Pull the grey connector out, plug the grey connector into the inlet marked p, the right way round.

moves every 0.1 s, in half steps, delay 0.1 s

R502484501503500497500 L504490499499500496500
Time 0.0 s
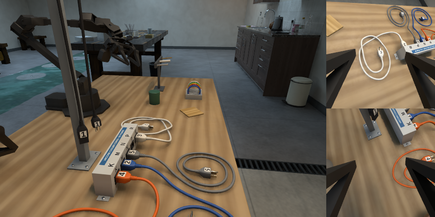C523 R431547325522576562589510456066 L469545452552569450451476416066

L506486492504508493500
L510482483514522489495
L513484466528548477500
L515486449541572466497
L515492433551594455500
L516498420556608450500
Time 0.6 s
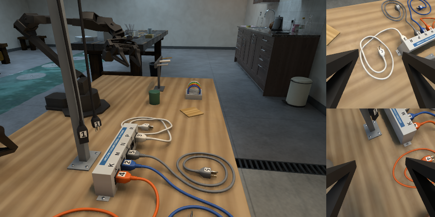C523 R431547325522576562589510456066 L470545448547572449433491426058

L516502412555616446500
L519504407553620445495
L521504405549622445500
L522504402547624446500
L520506401543626445500
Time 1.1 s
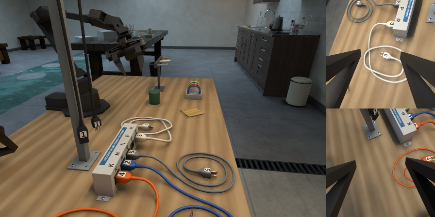C523 R431547325522576562589510456066 L472549432530580448407536502053

L516510402539626446495
L514514402533628447500
L515516404531628450500
L515516404527630450500
L514514402524632453495
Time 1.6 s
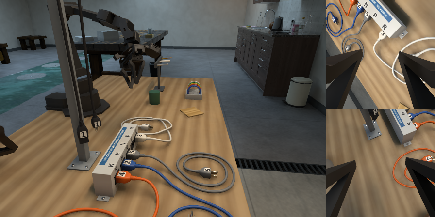C523 R431547325522576562589510456066 L475554415513587453463548579048

L514512402520634454500
L517514404519634457500
L517516408515636458500
L515518408513638460495
L512520411510640463500
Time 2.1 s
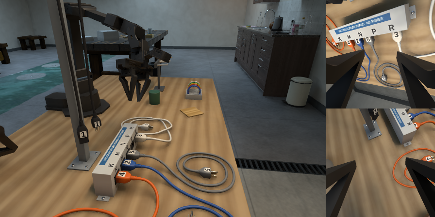C523 R431547325522576562589510456066 L478560397499593463557531576043

L509518416508642465500
L507518422507644468500
L506520429505646470500
L503520436504646472500
L503522442503646477497
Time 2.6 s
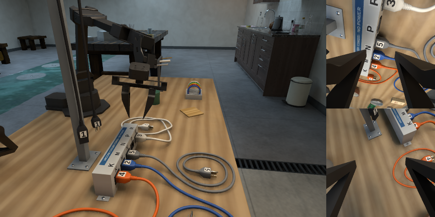C523 R431547325522576562589510456066 L479568383489597477599509491038

L503520450502642481497
L503518458500634484500
L501516467499622488497
L502512473498608490497
L501506479499592494500
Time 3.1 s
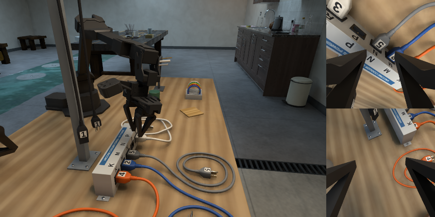C523 R431547325522576562589510456066 L480575375485599494547501412035

L500502484499578494500
L501496485497560497500
L501492485497546497500
L501488487497530497500
L501486487497518495500
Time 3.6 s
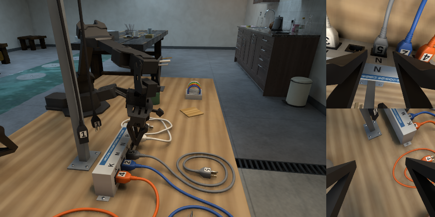C523 R431547325522576562589510456066 L480580374485599503497502400035

hold
hold
L500480490
L496480491492506494500
L492482492491508490500
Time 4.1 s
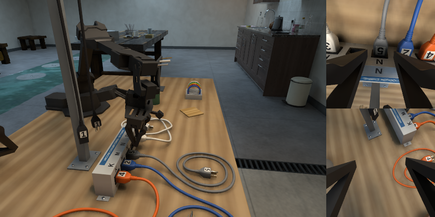C523 R431547325522576562589510456066 L480580373486599504490503401035

L486494493493510487500
L481502490493510487500
L484518492496510491500
L489532496499508494500
L493528497499504496500
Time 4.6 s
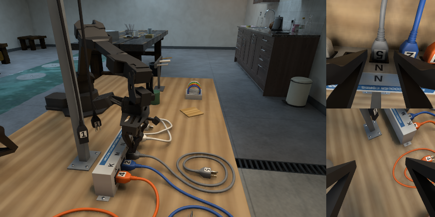C523 R431547325522576562589510456066 L478586373490599505486503401035

L495522497
L495514495
hold
L495496495
hold
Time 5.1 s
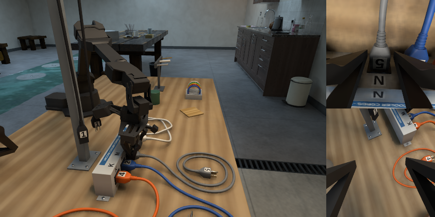C523 R431547325522576562589510456066 L478591373491600505484504401035

L497490495
L497478495494500499500
L497468497492500500500
L497466497
L501464496491500498500
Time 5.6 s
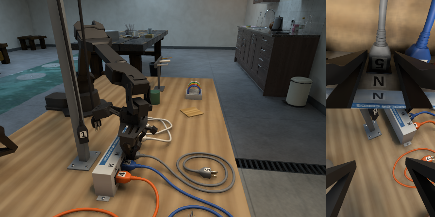C523 R431547325522576562589510456066 L477592373490599505484503401035

hold
hold
L505464497493500496465
hold
hold
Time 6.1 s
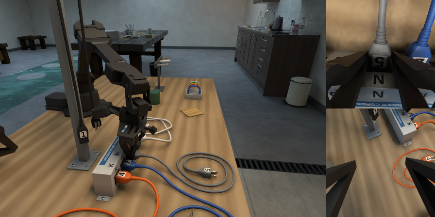C523 R431547325522576562589510456066 L476592373490599504484503401029

hold
L511464495
L543466508493494489500
L577468523494490483500
L605468535493480479500
L626466547492472475500
L632464545492478473500
L634464545492488473500
L632464545492482475500
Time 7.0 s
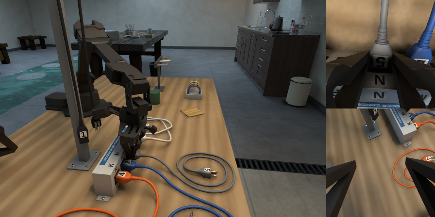C523 R431547325522576562589510456066 L477592374490599505486504401025

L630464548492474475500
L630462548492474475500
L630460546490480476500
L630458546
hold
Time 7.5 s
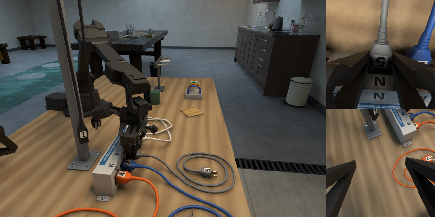C523 R431547325522576562589510456066 L477592374491600505487504401025

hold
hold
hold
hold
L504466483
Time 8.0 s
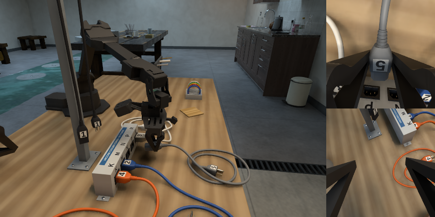C523 R431547325522576562589510456066 L493591382499600504495504400025

hold
L506472488493504497500
L503482495495506503500
L494484501496510509500
L483482508494514512500
L476480512494514512500
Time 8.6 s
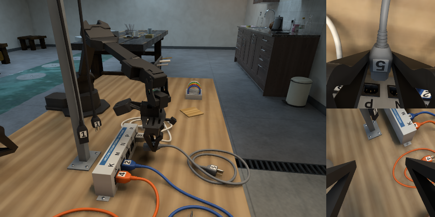C523 R431547325522576562589510456066 L491591381496600503492503400025

L465482508494514508500
L466474504
L476466495493504497500
L481464490
hold
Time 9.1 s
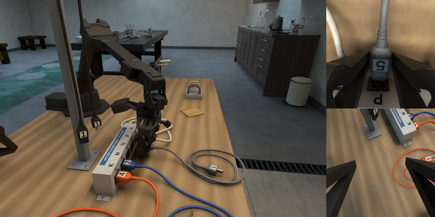C523 R431547325522576562589510456066 L486593384489599504485502401025

L491466490
hold
hold
hold
L496466493
L493466496493498496500
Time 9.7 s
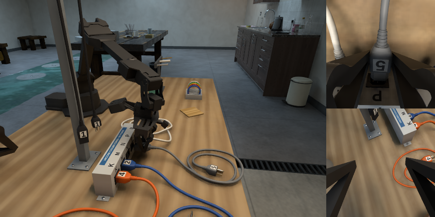C523 R431547325522576562589510456066 L484593384489599504484502401025

L491466496
L490466494
L490466494
L492466492
L487466487495502497500
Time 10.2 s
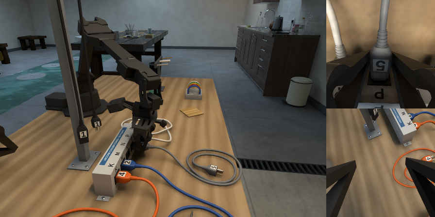C523 R431547325522576562589510456066 L483593385489599504485502401025

L484468483
L484468483
hold
hold
L477468483
L467470481494504499500
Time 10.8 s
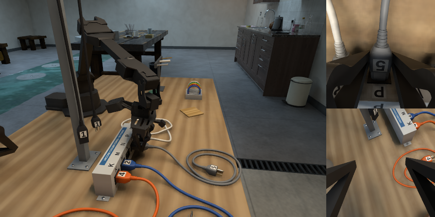C523 R431547325522576562589510456066 L482593385489599504485502401025

L449472475494508501500
L433474468493510504500
L406478460494514510500
L385482455495520515500
L378482453498526519500
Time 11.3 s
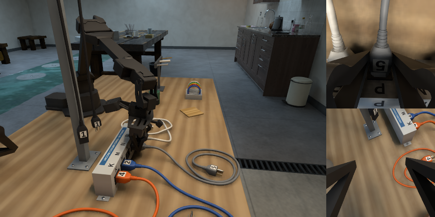C523 R431547325522576562589510456066 L480593385488599503485502401025

L374484453501528522500
L375484455502520524500
L377484459504512524500
L380484460504518524500
L384484459504524524500
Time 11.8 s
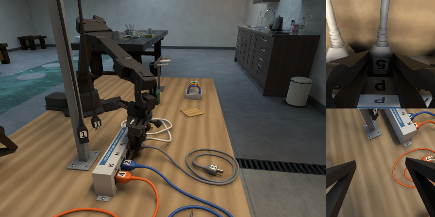C523 R431547325522576562589510456066 L478593385486599504484501401026

L389486462503520522500
L394488467505512519500
L394488467504516518500
L400488468502524518500
L421482469499518513500
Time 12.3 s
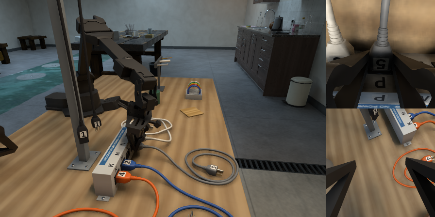C523 R431547325522576562589510456066 L477593385484599504484502401025

L451476475497508505500
L493480487498500499500
L529484499498494492500
L524482498499496494500
L513478493497498495500
L508478492
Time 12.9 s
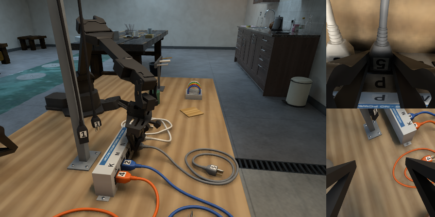C523 R431547325522576562589510456066 L477593385483598505483502401025

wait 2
L507478494495498495510
L505474495495500495509
L509456494493500496500
L515432492
L520408489492500494500
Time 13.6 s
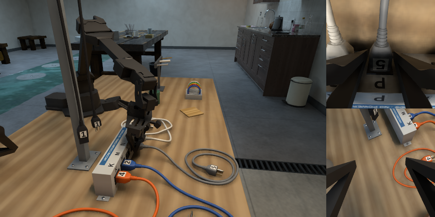C523 R431547325522576562589510456066 L478593385484599505484502401034

L529386485
L530384487
L529392491
L523404493
L519418495
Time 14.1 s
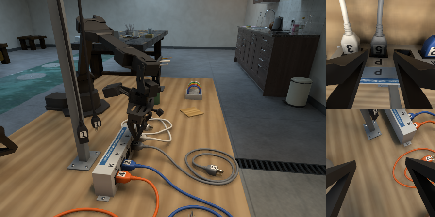C523 R431547325522576562589510456066 L479583384483598506483503402034

L515432494
hold
hold
hold
hold
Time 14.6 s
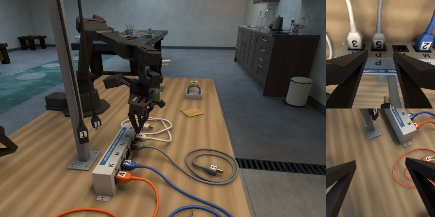C523 R431547325522576562589510456066 L481576384483598506483503402034

hold
hold
hold
hold
hold
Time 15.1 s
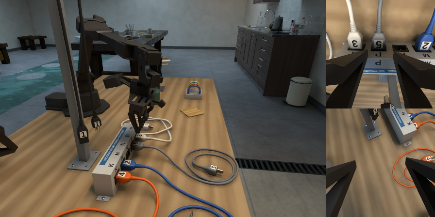C523 R431547325522576562589510456066 L481576384483598506483503402034

hold
hold
hold
hold
hold
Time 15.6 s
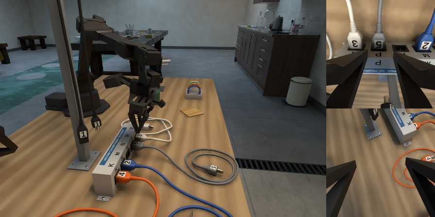C523 R431547325522576562589510456066 L481576384483598506483503402034

done
